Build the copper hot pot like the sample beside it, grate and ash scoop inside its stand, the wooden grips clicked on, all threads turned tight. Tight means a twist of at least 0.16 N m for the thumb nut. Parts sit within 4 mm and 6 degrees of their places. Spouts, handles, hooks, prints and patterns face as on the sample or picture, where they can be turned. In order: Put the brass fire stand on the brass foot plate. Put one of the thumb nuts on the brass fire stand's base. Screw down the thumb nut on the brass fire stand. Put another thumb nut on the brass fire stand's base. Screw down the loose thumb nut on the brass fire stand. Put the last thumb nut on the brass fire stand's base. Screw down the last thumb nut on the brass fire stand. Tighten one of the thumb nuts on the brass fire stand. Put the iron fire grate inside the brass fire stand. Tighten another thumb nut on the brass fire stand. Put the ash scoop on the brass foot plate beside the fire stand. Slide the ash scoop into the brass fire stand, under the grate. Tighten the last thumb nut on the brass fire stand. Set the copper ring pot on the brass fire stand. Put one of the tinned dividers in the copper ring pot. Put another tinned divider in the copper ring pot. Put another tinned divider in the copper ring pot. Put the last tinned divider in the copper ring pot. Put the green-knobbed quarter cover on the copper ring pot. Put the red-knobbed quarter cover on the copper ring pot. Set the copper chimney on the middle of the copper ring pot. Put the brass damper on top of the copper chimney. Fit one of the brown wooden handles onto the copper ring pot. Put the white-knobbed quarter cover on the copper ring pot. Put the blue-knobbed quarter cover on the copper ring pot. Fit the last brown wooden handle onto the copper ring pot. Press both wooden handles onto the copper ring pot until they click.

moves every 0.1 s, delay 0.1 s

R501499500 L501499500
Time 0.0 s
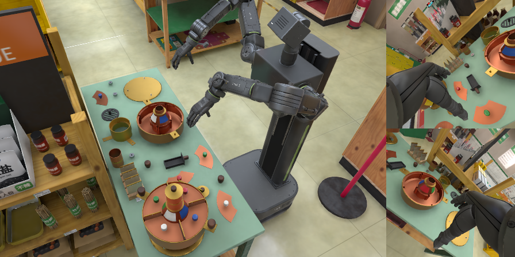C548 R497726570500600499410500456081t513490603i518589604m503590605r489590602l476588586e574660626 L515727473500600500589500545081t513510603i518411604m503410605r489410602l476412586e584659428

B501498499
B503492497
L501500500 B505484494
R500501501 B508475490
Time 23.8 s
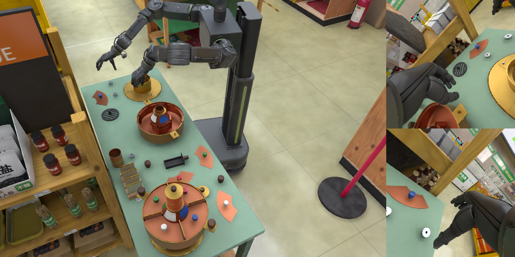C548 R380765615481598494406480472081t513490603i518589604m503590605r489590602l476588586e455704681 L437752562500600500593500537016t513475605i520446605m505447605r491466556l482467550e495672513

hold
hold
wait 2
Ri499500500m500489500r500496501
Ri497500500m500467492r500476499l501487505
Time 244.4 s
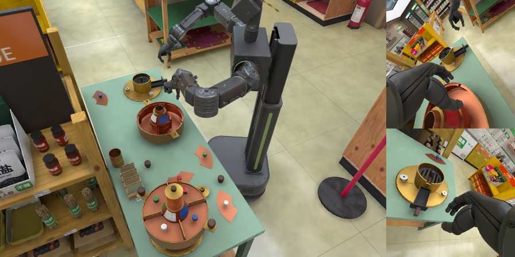C548 R468762632509599493401509509023t513522604i520556605m505557605r492534555l482532550e540700686 L484752541500600500564500424051t512493604i520429605m505429605r492467556l482467550e521687455

R500510488497526498500
R500510488497525498500
R500510488497525498500e477502483
R500510488498525499500e478500484
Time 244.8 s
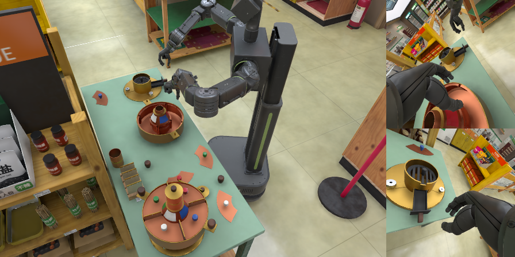C548 R467766628508599488408512537022t513522604i520556605m505557605r492534555l482532550e534701682 L484752541500600500564500424051t512493604i520429605m505429605r492467556l482467550e521687455

R500511488498525499500e476494480
R500511488497525499500e475489477
R500511488497525499500e475484475
R500510488497525499500e476482474
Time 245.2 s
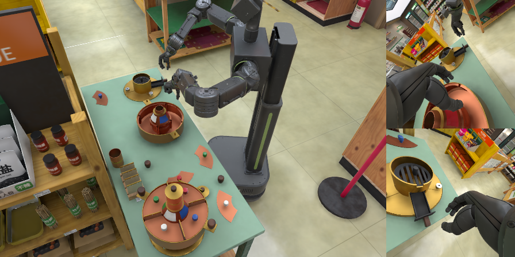C548 R467770624506598483422515560022t513522604i520556605m505557605r492534555l482532550e527700676 L484752541500600500564500424051t512493604i520429605m505429605r492467556l482467550e521687455

R500511488497526500500e476483472
R500512488497525500500e478489473
R500512489497525500500e480492474
R501513490497523500500e482495475
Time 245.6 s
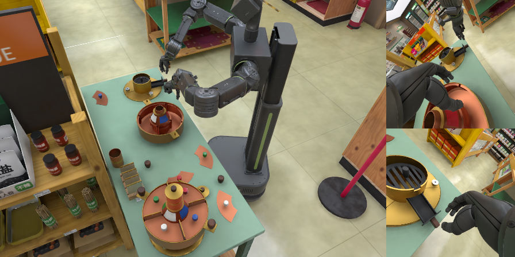C548 R466773620501598478442518579022t513522604i520556605m505557605r492534555l482532550e519694668 L484752541500600500564500424051t512493604i520429605m505429605r492467556l482467550e521687455

R501512491498520500500
R501512492498517500500
R501511494499512500500
R501509496499508501500
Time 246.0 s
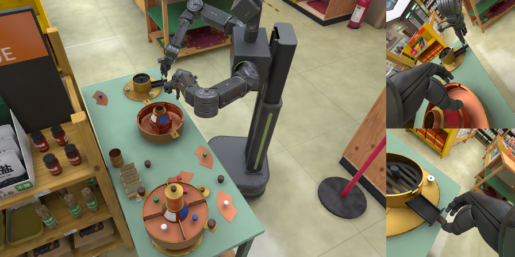C548 R466778617495597476462520590022t513522604i520556605m505557605r492534555l482532550e513694661 L484752541500600500564500424051t512493604i520429605m505429605r492467556l482467550e522687455

R501506498
hold
R501500500500501500500
R501500500
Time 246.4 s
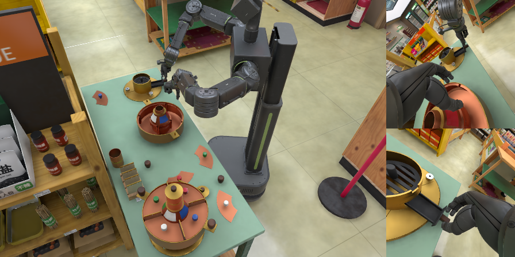C548 R466780616494597476465521592022t513522604i520556605m505557605r492534555l482532550e512696660 L484752541500600500564500424051t512493604i520429605m505429605r492467556l482467550e522687455

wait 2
R501502501
R501505501
R501511501
R501515500
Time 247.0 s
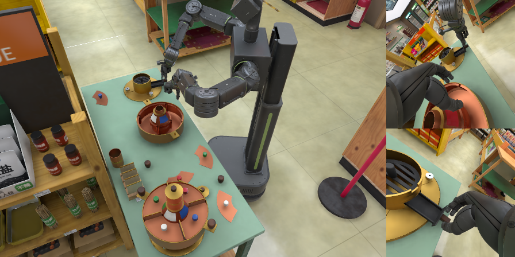C548 R466781616494597476466521592022t513522604i520556605m505557605r492534555l482532550e512696660 L484752541500600500564500424051t512493604i520429605m505429605r492467556l482467550e522687455

R501516500
R501513500
R501508501
R501504501
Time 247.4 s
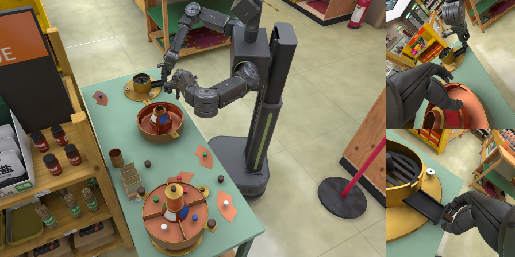C548 R466786616494597476466521592022t513522604i520556605m505557605r492534555l482532550e511699659 L484752541500600500564500424051t512493604i520429605m505429605r492467556l482467550e522687455

hold
R501500500
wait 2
Rt500503500i500497500m500496500
Rt500505500i500496500m500495500
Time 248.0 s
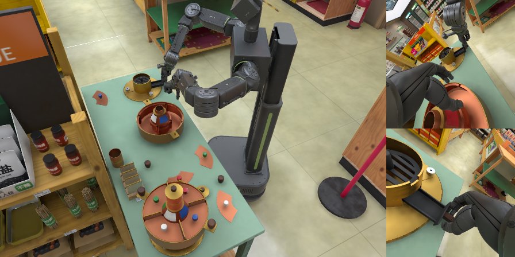C548 R466786616494597476466521592022t513522604i520556605m505557605r492534555l482532550e511700659 L484752541500600500564500424051t512493604i520429605m505429605r492467556l482467550e522687455

Ri500495500m500495500
Rt500504500i500495500m500495500
Rt500504500i500495500m500495500
Rt500500499i500498500m500499500
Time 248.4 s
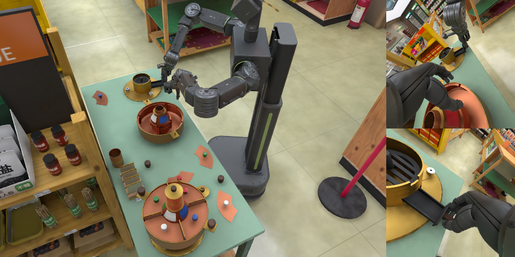C548 R466786616494597476466521592012t513526605i520551606m505551606r492534555l482532550e511700659 L484752541500600500564500424051t512493604i520429605m505429605r492467556l482467550e522687455

Rt500506498i499498499m500498498
Rt501512496i499496498m500496497r500500498l501501498
Rt501516495i499494497m500494497
Rr500500497
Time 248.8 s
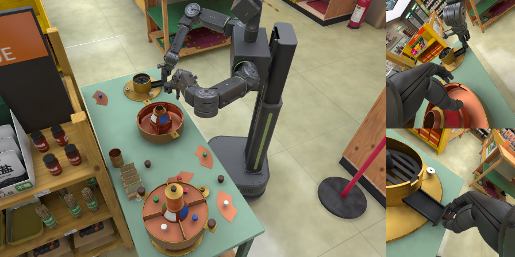C548 R466786616494597476466521592010t513527604i520550605m505550605r492534554l482533549e511700659 L484752541500600500564500424051t512493604i520429605m505429605r492467556l482467550e522687455

Rt501510497i499495498m499495498l500500498
Rt501509498i499496499r500500498
Rr500500498l500500498
Rm500496498r500500498l500501498
Rr500500498
R500499500
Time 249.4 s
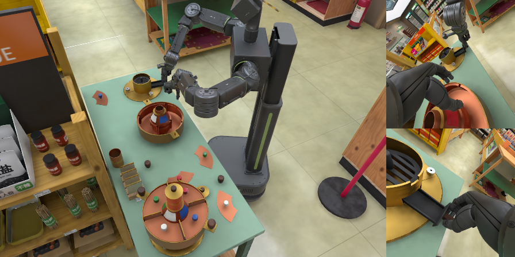C548 R466786616494597476466520592010t512527604i520550605m505550605r492533550l482534545e511700659 L484752541500600500564500424051t512493604i520429605m505429605r492467556l482467550e522687455

R499499500r500501498l500501498
R496499499
R494499498
R491499496
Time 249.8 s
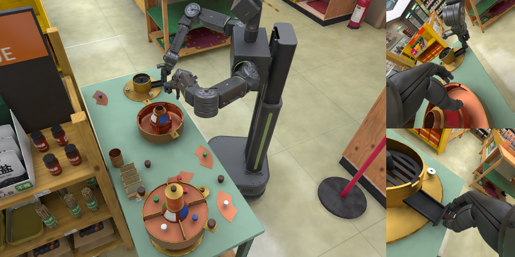C548 R465786616494597476466521592010t512528604i520551605m505551605r492534548l482535543e511700658 L484752541500600500564500424051t512493604i520429605m505429605r492467556l482467550e522687455

R489499495r500501499
R486499495
R484499494e494501489
R483499494e493502487
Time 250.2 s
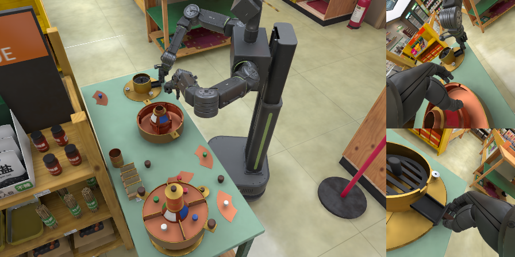C548 R460786614494597476466521592010t512528604i520551605m505551605r492535547l482535543e509701655 L484752541500600500564500424051t512493604i520429605m505429605r492467556l482467550e522687455

R482499494e493500486
R483499494
R484499494
R486499495
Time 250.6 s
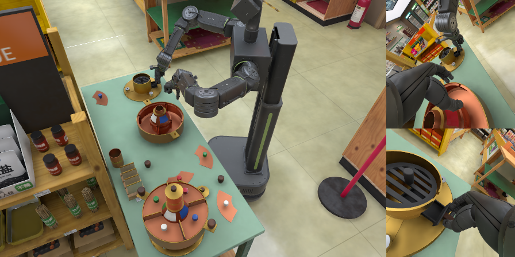C548 R455786613494597476466521592010t512528604i520551605m505551605r492535547l482535543e507701652 L484752541500600500564500424051t512493604i520429605m505429605r492467556l482467550e522687455

R488499496
R490499497499499500500
R492500497
R493499498
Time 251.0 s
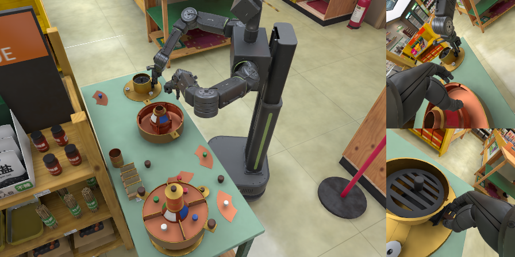C548 R451786611495597476465521591010t512528604i520551605m505551605r492535547l482535543e506702649 L484752541500600500564500424051t512493604i520429605m505429605r492467556l482467550e522687455

R495499498500500501500
hold
hold
hold
